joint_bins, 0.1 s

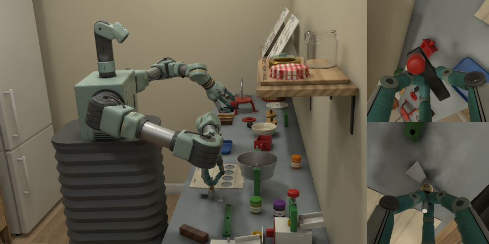R joints 72 21 -89 114 -143 111 63, 392 -38 75, -1 1 -100, -99 10 1, 6, tips 0 -13 147, 7 4 146, -9 7 146. L joints 88 71 -84 131 -160 105 -100, 496 382 256, 59 23 -77, -41 -73 -54, 13, tips 0 22 146, 6 -9 141, -6 -9 141. Torso joints 449. Base. Camera 404 -1548 800, -7 95 -30, 100 5 -6

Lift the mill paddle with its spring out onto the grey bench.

128 128 128 128 128 128 128 21 128 126 128 130 129 128 127 129 128 128 128 128 128 128 128 128 35 128 128 128 128 128 128 128 128 128 128 128 128 128
